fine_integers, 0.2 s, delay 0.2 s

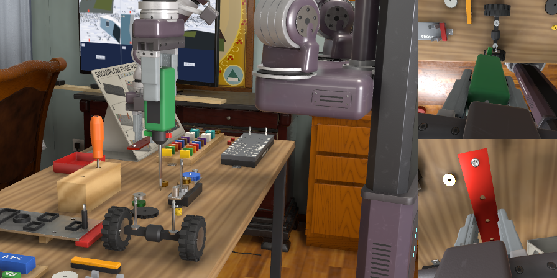R 493 15 114, -1 0 -100, 99 16 -1, 32. L 197 460 314, -1 0 -100, 0 -100 0, 46. Base. Camera -306 1345 461, 41 -89 -22, -91 -42 2
49299,1511,11375,-20279,-23879,14,3153,19742,45970,31433,31383,50,-106,4618,0,0,0

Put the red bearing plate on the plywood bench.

49509,1415,4144,-20329,-23962,-70,2117,19699,45982,31522,31377,50,-104,3595,-14,-4,-1
